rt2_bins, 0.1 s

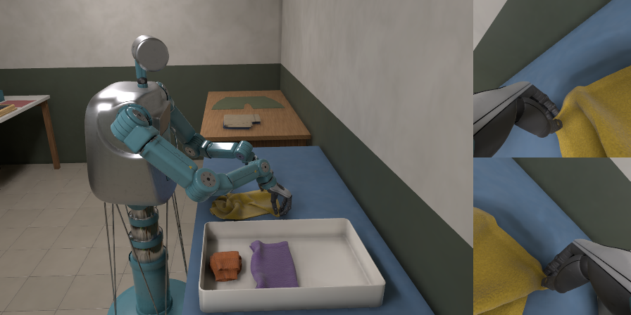R 573 -74 18, -8 0 -100, 100 5 -8, 3, tips 14 34 125, 22 51 126, 4 53 126. L 532 148 16, -2 -1 -100, -92 -40 2, 4, tips 15 -35 124, 21 -57 126, 4 -53 126. Base. Camera 377 -1420 791, 2 93 -37, 100 -2 -2

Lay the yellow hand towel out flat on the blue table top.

0 128 128 128 128 128 128 255 128 129 128 128 128 128 128 131 128 128 128 128 128 128 128 255 128 127 128 128 129 128 128 129 128 128 128 128
